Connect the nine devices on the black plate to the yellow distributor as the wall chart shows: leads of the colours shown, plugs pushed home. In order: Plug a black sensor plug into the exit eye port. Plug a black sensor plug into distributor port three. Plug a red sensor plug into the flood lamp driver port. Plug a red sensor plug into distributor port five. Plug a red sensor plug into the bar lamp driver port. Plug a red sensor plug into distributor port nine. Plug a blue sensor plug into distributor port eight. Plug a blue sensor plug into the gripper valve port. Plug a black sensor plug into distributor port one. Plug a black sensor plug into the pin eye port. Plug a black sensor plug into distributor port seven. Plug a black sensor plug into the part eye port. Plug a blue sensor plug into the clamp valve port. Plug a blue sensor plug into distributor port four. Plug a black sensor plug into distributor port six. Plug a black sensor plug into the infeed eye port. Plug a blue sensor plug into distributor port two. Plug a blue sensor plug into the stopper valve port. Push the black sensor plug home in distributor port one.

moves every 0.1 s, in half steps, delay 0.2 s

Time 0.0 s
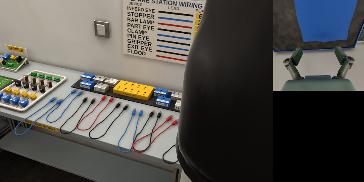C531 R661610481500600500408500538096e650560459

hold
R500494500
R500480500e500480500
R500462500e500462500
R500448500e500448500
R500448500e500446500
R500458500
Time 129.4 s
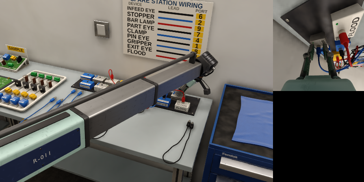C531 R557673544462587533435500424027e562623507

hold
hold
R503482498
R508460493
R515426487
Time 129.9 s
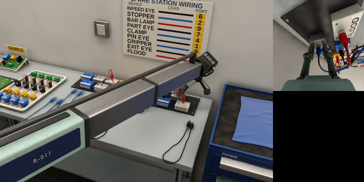C531 R557673544462586533435500424027e562622507

R521400481498504501500
R522386474494526510500
R520388466489554520500
R516408459484578532500
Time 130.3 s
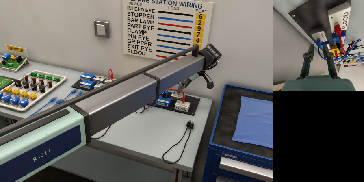C531 R560659542462586533432499427027e564610504

R510430453481594539500
R503454448479600544500
R497470442481604548500
R494484437482604549500
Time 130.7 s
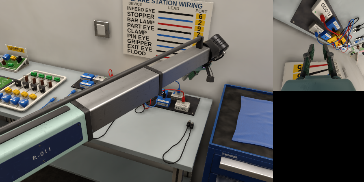C531 R561647535464583543409478466027e564600493

R493492435484604553500
R491498436485602555500
R491500436486602556500
R490502434490600559500
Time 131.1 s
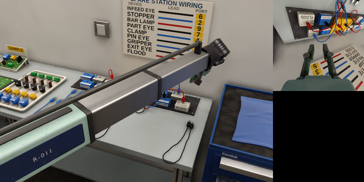C531 R560645525469578554415452521027e559601477

R489502435491600560500
R490502434493598561500
R492502433494598563500
R490502434498596565500
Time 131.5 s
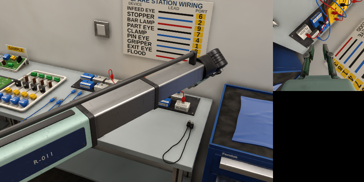C531 R559645514478573565458433561027e552604461

R489502432501596566500
R491504432504594569500
R491506432507594569500
R492510433510592570500
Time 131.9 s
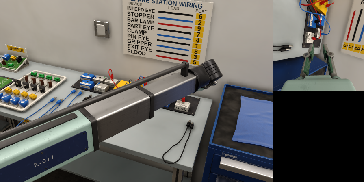C531 R557645503490567574519429568027e544607446

R491516436513592571500
R492524438517590571500
R493534442520590572500
R494544448524588571500
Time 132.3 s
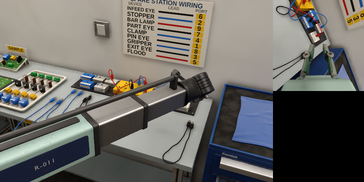C531 R556647493504561579573444539027e534612433

R496552456527586572500
R496562465530580568500
R498570471530572561500
R498576480524554546500
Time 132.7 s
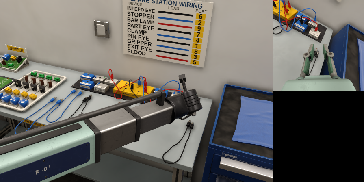C531 R555655486520554582597476492027e524622424

R499574489515536531500
R500560496509520516500
R499542498
hold
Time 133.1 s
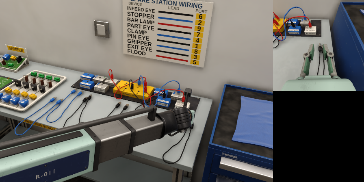C531 R555667483530550582594500466027e519634422

R500510500
hold
hold
hold
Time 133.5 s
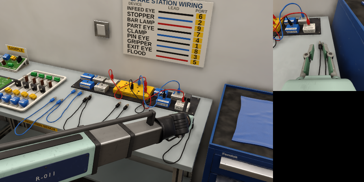C531 R555669483531549581594500465027e518636422

R496510493
R491522489498498501500
R486536483
R484544479
R485550481500498500500
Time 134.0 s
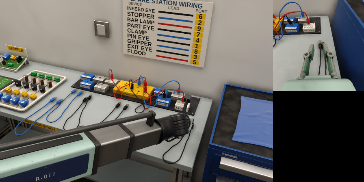C531 R554671482530550581594500465027e518638421

R487548485500498500500
R492540491
R496530498
R504518507
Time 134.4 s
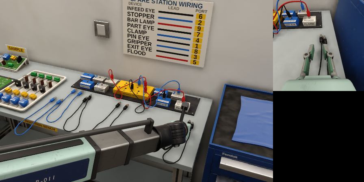C531 R552679480529550582594500466027e516644418

R511510515
R520504523
R526502529
R528500533
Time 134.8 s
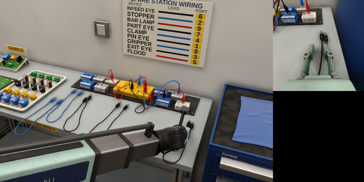C531 R553682481529550582594500466027e517646420

R524500535
R518500536
R514500536
R511500531
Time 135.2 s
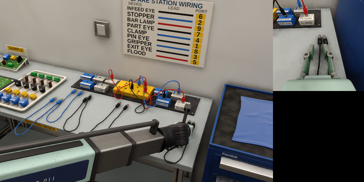C531 R557682486529550582594500466027e521647425

R508500526
R505500518
hold
hold
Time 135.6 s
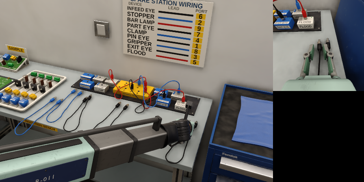C531 R558682490529550582594500466027e523647429

hold
hold
R500500500500500500472
hold
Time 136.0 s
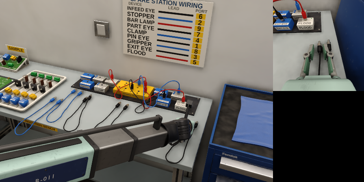C531 R559682491529550582594500466027e523647430

hold
hold
hold
hold
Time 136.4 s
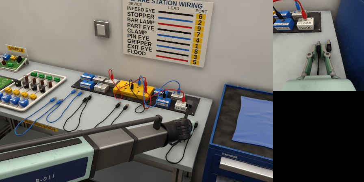C531 R559682491529550582594500466013e523647430

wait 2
R497482502
R492462502
R485428506498500497500
R479402507494498490500
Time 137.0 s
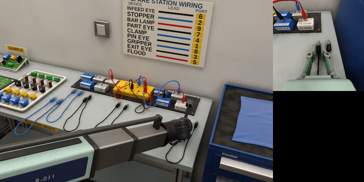C531 R558680492529550582594500466013e523645430

R474378510484496477500
R467368512474492462500
R454374519463488447500
R438388528455484441500
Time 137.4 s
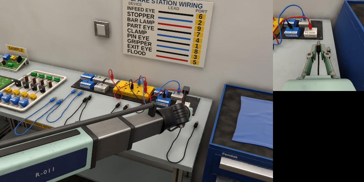C531 R554663493533553578594488469013e517629432

R418414537449482439500
R403440544445480439500
R390464549442478443500
R382478551440476447500
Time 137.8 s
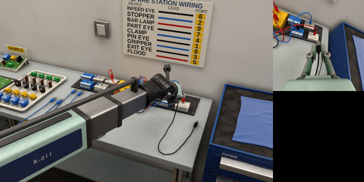C531 R543647498544560567587452486013e501612441

R380488552437474450500
R377492551435472454500
R376496549433468460500
R375498550434468464500
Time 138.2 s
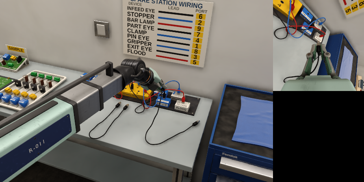C531 R524645507553567552570431518013e480607456

R375498550432466470500
R375500555432464474500
R381500565431462479500
R389500579431460484500
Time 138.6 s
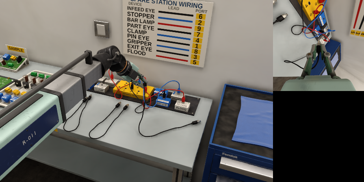C531 R504645515558573536550433555013e462604471

R403500596431458488500
R417502609433458492500
R436502622435456498500
R448504628436456502500
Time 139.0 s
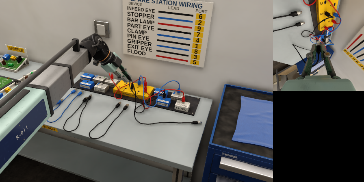C531 R487645529558579520529457585013e449601493

R456516633441454506500
R461534630447456507500
R468564610458464508500
R477588582472474507500
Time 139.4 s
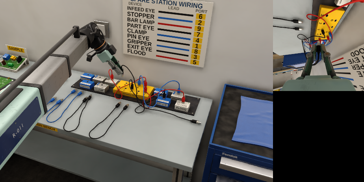C531 R480647550553584506506488599013e445600521

R485596550484484504500
R491588526
R496564509
R499542503
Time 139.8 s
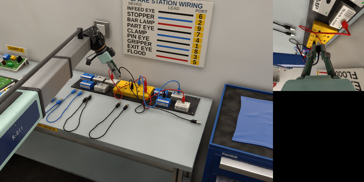C531 R477661560550586501495501600013e444611535

R500522500
hold
hold
hold
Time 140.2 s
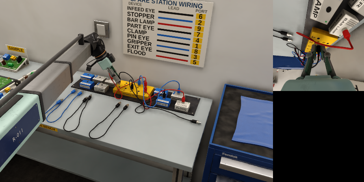C531 R477666561550586502494501600013e444616535

hold
R500506500
R500512500
R500518500
R500520500
R500522500
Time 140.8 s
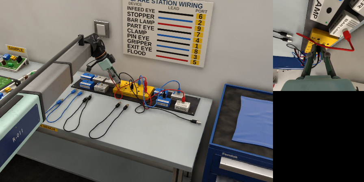C531 R477667560550586502494501600013e444617535

R500524500
R500526500
R500530500498500501500
R500530500
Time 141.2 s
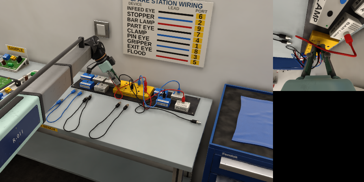C531 R477670560551586502494501600013e444620535

R500530500
hold
R500520500
R500512500
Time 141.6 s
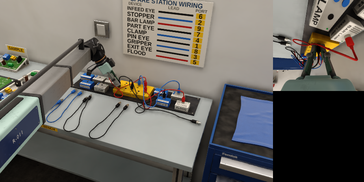C531 R477672560551586502494501600013e443622535

R500504500
R500500500
R500496500
hold
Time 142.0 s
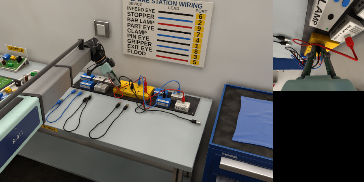C531 R477672561551586501494502600013e444621535

hold
R499502498
R499508498
hold
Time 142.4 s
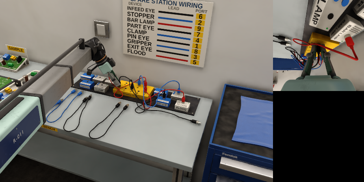C531 R477672561550587501494502600013e444621535

hold
hold
hold
R500508500498500501514
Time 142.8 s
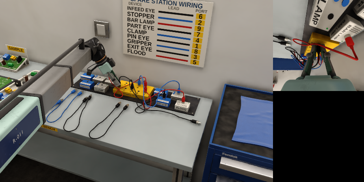C531 R477672561551586501494502600013e444621535

hold
hold
hold
hold
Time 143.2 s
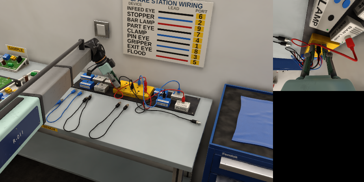C531 R477673561550586501494502600027e444622535

R500502500
hold
hold
hold
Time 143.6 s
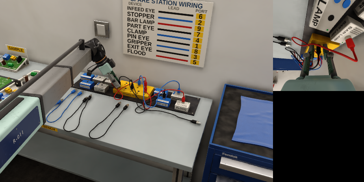C531 R477673560550586501494502600027e444622535

R496482500
R490462499
R481428499
R478402494
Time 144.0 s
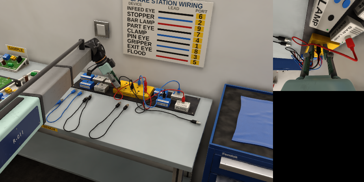C531 R476671561550586501494502600027e443620535

R496384481495490498500
R523386464485480494500
R560414448472462491500
R586450437459448489500
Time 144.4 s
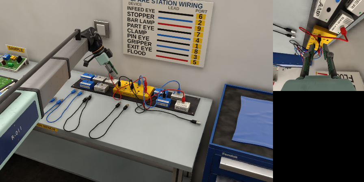C531 R475654558551586501490505599027e442606533

R602480433449438487500
R607494433444434486500
R607500433439432486500
R607502433438432487500
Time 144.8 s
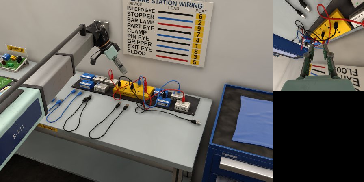C531 R489648548557582497462530588027e452602525

R607502433434434489500
R607502433432436490500
R607500433431438491500
R606500431430440494500
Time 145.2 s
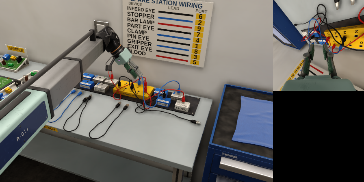C531 R506648537564576491438558553027e463605518

R606500431426440496500
R607502433426442499500
R605502434424444499500
R605502434422446500500
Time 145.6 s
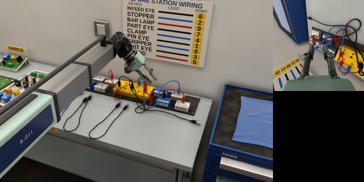C531 R523648526570570484430571504027e475609512

R604500432421448503500
R604500432418450505500
R604502432417452508500
R603506435418454510500
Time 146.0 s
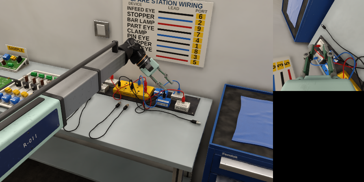C531 R540649515575563477435561455027e487613506

R601518436417458512500
R596534439418460514500
R584560445427466514500
R568580457440472511500
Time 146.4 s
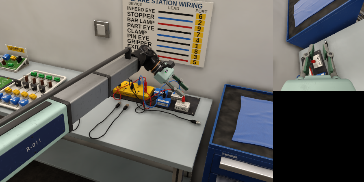C531 R558652504578554468449523417027e500618501

R543588471459482509500
R523582484475490505500
R509562492
R503542498
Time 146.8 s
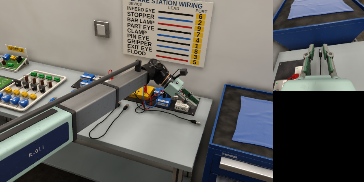C531 R565664499578550464457502410027e507632499

R500522500
R500510500
hold
hold
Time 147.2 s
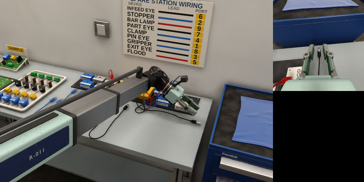C531 R565669499579550463458500409027e508637499

hold
R500512500500498500500
R499524498
R499538498
R499546498501498502500
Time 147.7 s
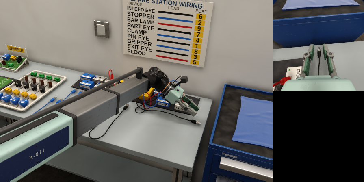C531 R565671499579550464458500409027e508638498

R500548500
R500548500
R500540500
R500532500
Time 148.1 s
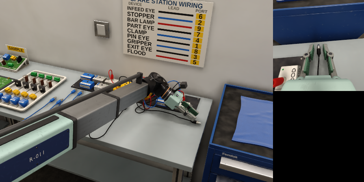C531 R565678499579550465459500409027e508644498

R500518500
hold
hold
hold
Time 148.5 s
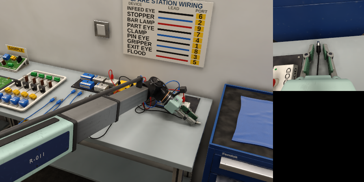C531 R565682499579550465459500409027e508648498

hold
R500500500500500500472
hold
hold
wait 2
